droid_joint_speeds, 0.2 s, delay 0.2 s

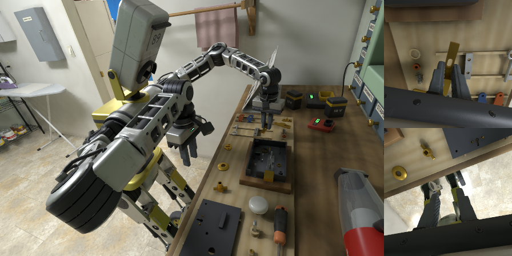R joints 114 50 -83 129 -61 100 -85, 294 -160 159, 0 0 -100, -22 -97 0, 30. L joints 118 32 -122 84 -64 77 114, 508 184 72, 0 0 -100, -94 33 0, 13. Torso joints 380. Base. Camera 491 -573 539, -33 79 -52, 94 31 -14

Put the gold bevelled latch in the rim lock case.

[0.00, 0.00, 0.00, 0.01, 0.00, 0.00, 0.00, 0.73, -0.17, -0.27, 0.35, -0.05, -0.08, 0.12, -1.52, 1.00, 0.000, 0.000, 0.000, 0.00]
